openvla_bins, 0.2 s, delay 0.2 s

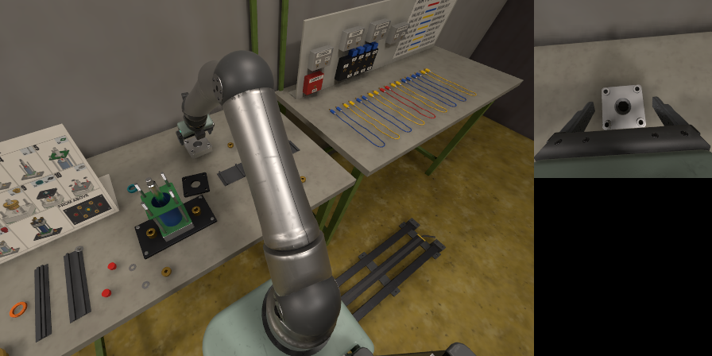R -277 -162 906, -28 21 94, 83 -43 35, 104. Base. Camera 678, 0 -63 -78

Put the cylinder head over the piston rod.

128 136 138 128 128 128 241 128 128 128
